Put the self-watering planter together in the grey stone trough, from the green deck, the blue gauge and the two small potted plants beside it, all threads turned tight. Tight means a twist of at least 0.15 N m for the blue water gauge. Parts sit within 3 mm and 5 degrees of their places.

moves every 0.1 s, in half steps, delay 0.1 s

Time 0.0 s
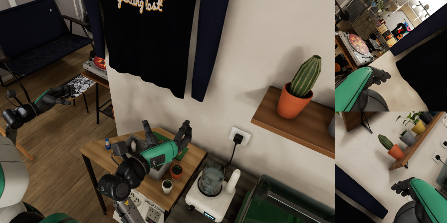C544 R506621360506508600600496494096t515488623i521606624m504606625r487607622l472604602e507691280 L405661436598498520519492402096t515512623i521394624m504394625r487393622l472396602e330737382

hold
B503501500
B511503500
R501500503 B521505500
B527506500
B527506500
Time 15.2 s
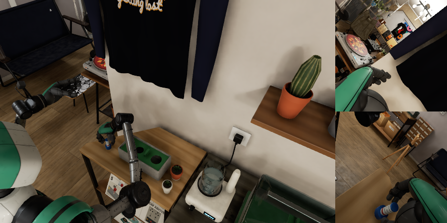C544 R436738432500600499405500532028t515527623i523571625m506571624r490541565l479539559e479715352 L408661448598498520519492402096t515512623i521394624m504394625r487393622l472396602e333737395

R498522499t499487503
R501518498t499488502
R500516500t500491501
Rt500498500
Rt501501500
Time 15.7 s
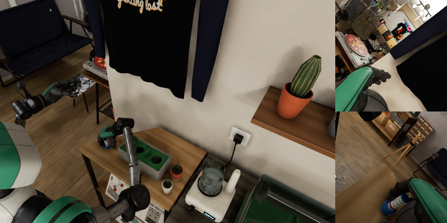C544 R436744432500600499405500532039t514519624i523573625m506573625r490541566l479539560e479717350 L408661448598499520519492402096t515512623i521394624m504394625r487393622l472396602e333737394

hold
hold
Rt500501500
R498498499
hold
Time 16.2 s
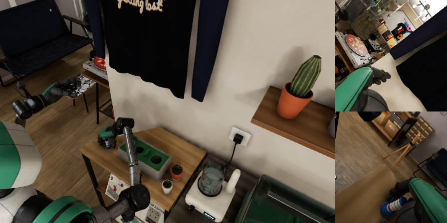C544 R436743432500600500405500532038t515520624i523573625m506573625r490541566l479539560e479717350 L408661448598498520519492402096t515512623i521394624m504394625r487393622l472396602e333737395

hold
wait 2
Rt500506500i500495500m500495500
Rt500511500i500490500m500490500
Rt500506499i500498500m500498500r500500499
Rt501519495i499491498m500492497r500500497l500500498
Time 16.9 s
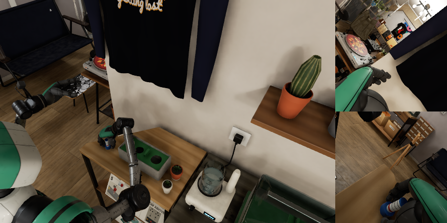C544 R436743432500600500405500532028t515525625i523569625m506568625r490541566l479539560e479717350 L408661448598498520519492402096t515512623i521394624m504394625r487393622l472396602e333737395

Rt503533486i498485494m499486493
Rt505539481i497478492m499480491r500500497l501500497
Rr500500497
Ri497478492m500480491l501501497
Rr500500497
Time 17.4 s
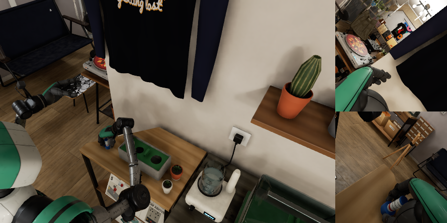C544 R436743432500600500405500532020t516531623i523567625m505566624r490540562l479539557e479717350 L408661448598498520519492402096t515512623i521394624m504394625r487393622l472396602e333737395

Rt503537481i498477492r500500497l500500498
Rt502536482i498478492m500481492l500500498
R500492500t502535484i498479493m500482493r500501497l500500498
R500482500t501533485i498480493m500483493l500501498
R505460499500498500500t501532486
